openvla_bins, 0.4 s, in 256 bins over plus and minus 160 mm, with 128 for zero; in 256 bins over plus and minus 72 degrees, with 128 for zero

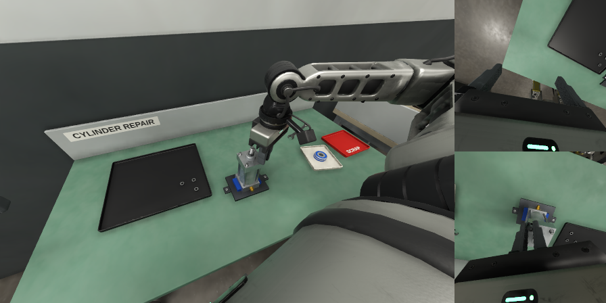R 104 18 432, 0 71 70, -67 52 -53, 12. L -409 105 213, 0 71 71, 84 -38 39, 110. Base. Head -33 45. Camera 478, 0 -71 -71

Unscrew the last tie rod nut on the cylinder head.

129 126 130 128 68 68 0 128 128 128 128 128 128 255 128 128 128 128 128
